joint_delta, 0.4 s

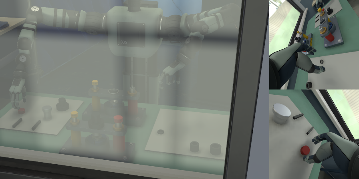R joints 131 70 26 98 30 6 -66, 512 -433 47, 0 0 -100, 100 -1 0, 56, tips 13 5 104, 20 73 106, 5 73 105, -8 34 55. L joints 146 64 37 117 41 -21 -87, 451 246 173, 0 0 -100, -59 81 0, 56, tips 12 -5 105, 20 -73 105, 5 -73 105, -9 -34 55. Torso joints 737. Base. Camera 1944 450 844, -88 -21 -42, -23 97 -1

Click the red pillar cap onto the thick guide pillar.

R483495499496483503501492t500506500i500497499m500496500r500500500 L500500500500500500500501t500501500i500500500m500500500r500500500 B500500500
